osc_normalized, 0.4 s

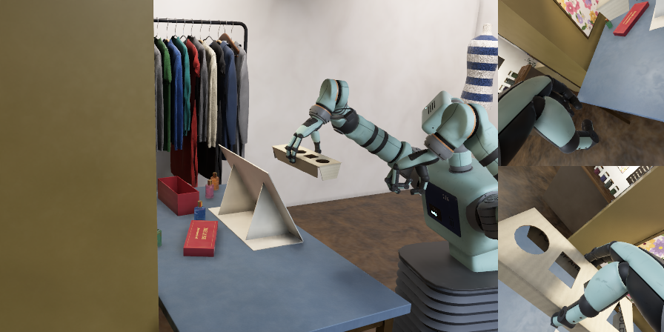R 594 16 362, 0 -1 -100, 95 31 0, 72, tips 12 -7 103, 18 78 105, 3 77 106. L 459 344 360, 0 -1 -100, -94 34 0, 11, tips 15 -23 90, 14 -56 92, 5 -36 62. Base. Camera 1012 1308 707, -19 -94 -27, -98 19 3

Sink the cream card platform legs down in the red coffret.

[0.002, -0.001, -0.001, 0.000, 0.000, 0.000, -0.42, 0.000, 0.000, 0.000, 0.000, 0.000, 0.000, 0.000, 0.000, 0.000, 0.002, -0.002, 0.001, 0.000, 0.000, 0.000, 0.74, 0.000, 0.000, 0.000, 0.000, 0.000, 0.000, 0.000, 0.000, 0.000, 0.190, -0.368, 0.000]
